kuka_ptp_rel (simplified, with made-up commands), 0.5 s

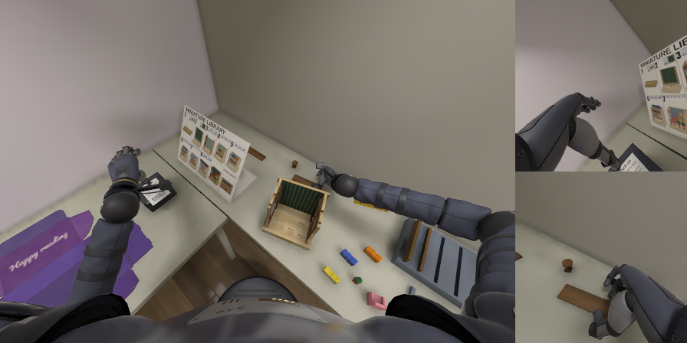R joints 51 56 -86 100 15 -46 116, 565 -252 43, 22 38 -90, 86 -50 0, 30, tips 16 16 107, 16 78 108, 6 43 74, -10 41 66, -22 39 60. L joints -12 26 8 130 -16 -53 42, 500 398 215, 58 27 -77, -69 -32 -64, 96, tips 15 12 123, 21 -106 124, 4 -106 125, -13 -107 122, -28 -104 102. Torso joints 747. Base. Head 0 52. Camera 126 0 671, 62 0 -79, 0 -100 0

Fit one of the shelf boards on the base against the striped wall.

R: PTP_REL {A1 -1.69, A2 -1.30, A3 0.35, A4 -2.11, A5 -1.92, A6 0.62, A7 1.17}
R: GRIP(29.7)
L: PTP_REL {A1 0.05, A2 0.01, A3 -0.02, A4 -0.06, A5 0.01, A6 0.00, A7 -0.01}
